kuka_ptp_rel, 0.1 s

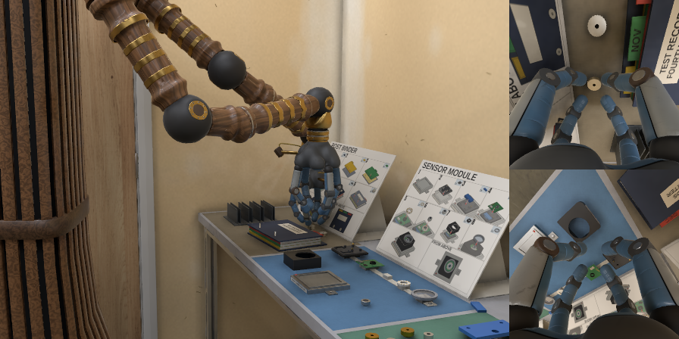R joints 24 29 -63 85 27 -98 17, 644 -49 159, -1 1 -100, 92 39 0, 40, tips 0 -30 179, 30 0 179, 0 29 178, -30 0 179. L joints -34 54 108 67 -60 -63 18, 677 304 38, 0 0 -100, -43 -90 0, 40, tips 0 30 179, 30 0 179, 0 -29 179, -29 0 178. Torso joints 682. Base. Camera 419 -1686 525, 3 99 -16, 100 -3 0

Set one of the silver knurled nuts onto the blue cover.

R: GRIP(40.0)
L: PTP_REL {A1 0.19, A2 -0.23, A3 -0.07, A4 -0.55, A5 0.01, A6 0.26, A7 0.27}
